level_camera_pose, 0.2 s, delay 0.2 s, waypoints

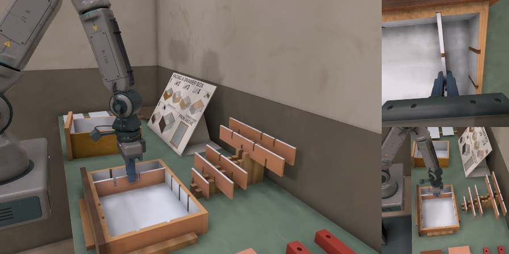R -171 405 728, 0 100 1, -44 -1 90, 5. Base. Camera 1297, 0 32 95, 100 -1 0
R457601432500600501456499590005 B500500500

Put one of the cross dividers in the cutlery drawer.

R457601432500600501457499590015
